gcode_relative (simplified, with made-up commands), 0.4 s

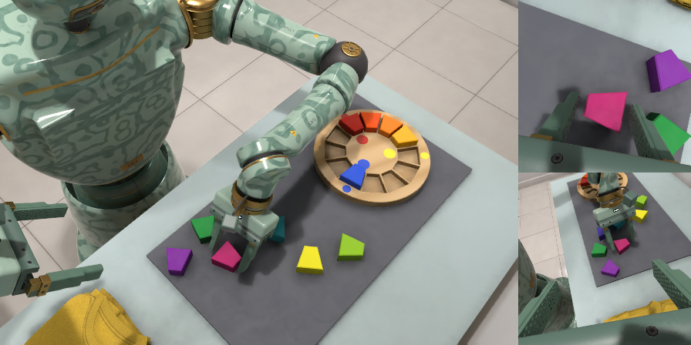R 444 -187 1012, 8 77 -63, 100 -6 5, 110. L 517 15 801, 10 -47 -88, -98 -20 0, 60. Base. Camera 825 -171 1600, -43 36 -83, 64 77 0

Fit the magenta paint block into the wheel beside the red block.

T2 G91 G1 X0.5 Y0.1 Z4.2 A0.0 B0.0 C0.0 S34.7
